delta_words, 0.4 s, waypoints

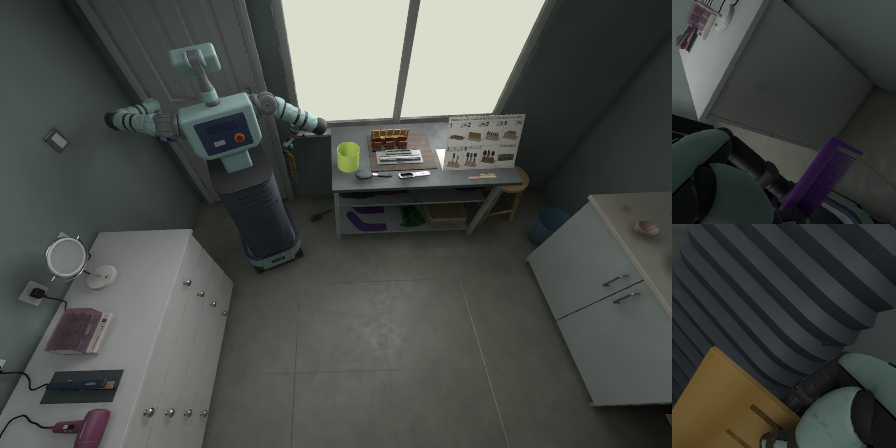R -360 1259 1436, 0 98 -17, -81 -10 -57, 0, tips 11 34 104, 17 45 105, 2 45 105. L -1070 1095 1403, 19 97 15, -2 -15 99, 0, tips 13 -31 104, 18 -41 105, 4 -42 106. Base. Camera 1996, -3 82 57, 100 4 0

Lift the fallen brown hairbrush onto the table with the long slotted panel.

R right 1 down 105 near 1 tipnear 1t504532481i499479488m503487492 L down 107 away 1 tipaway 0t501488496i499505498m500504498 B500500500
